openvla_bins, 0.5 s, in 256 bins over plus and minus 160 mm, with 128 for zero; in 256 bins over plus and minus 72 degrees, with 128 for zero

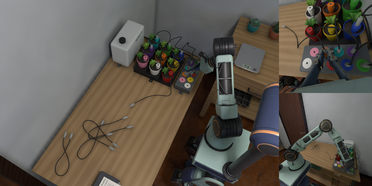R 318 -135 1730, -63 26 73, 22 -84 49, 13. Base. Camera 1511, 0 -50 -87

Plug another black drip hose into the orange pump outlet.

128 125 124 129 127 129 0 128 128 128
